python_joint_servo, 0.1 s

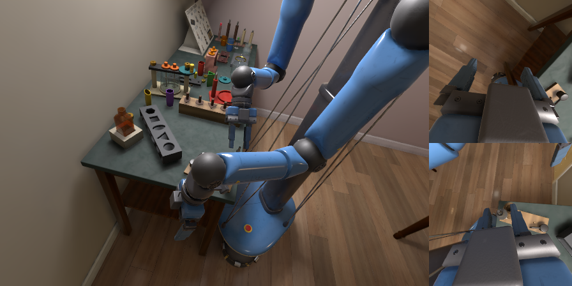R joints -40 -15 126 29 -76 -39, 297 102 954, 11 70 -71, 99 -16 0, 40. L joints 10 4 101 2 -91 -10, 511 281 865, 26 0 -97, 0 -100 0, 94. Torso joints 728. Base. Camera 552 532 1439, -26 -65 -71, -97 21 15
right.servo_j([-0.698, -0.261, 2.201, 0.500, -1.325, -0.680])
right.gripper.move(0.040)
left.servo_j([0.172, 0.071, 1.767, 0.042, -1.580, -0.168])
left.gripper.move(0.094)
torso.move(0.728)
base.move(0.000, 0.000, 0.000)

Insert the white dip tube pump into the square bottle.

right.servo_j([-0.717, -0.260, 2.143, 0.497, -1.267, -0.692])
